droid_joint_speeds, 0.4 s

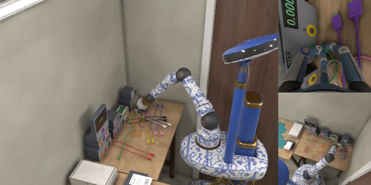R joints 51 49 30 100 64 -27 112, 605 -354 856, 50 -47 -72, -52 51 -69, 3, tips 0 -7 145, 10 2 146, -12 3 146. Torso joints 507. Base. Camera 140 1453 2189, 20 -82 -54, -98 -21 -4

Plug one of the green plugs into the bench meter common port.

[0.00, -0.16, -0.01, 0.06, 0.19, 0.05, -0.13, 0.98, 0.000, 0.006, -0.004, -0.008, -0.004, -0.007, 0.008, -0.003, -0.006, 0.000, 0.000, 0.000, 0.000]
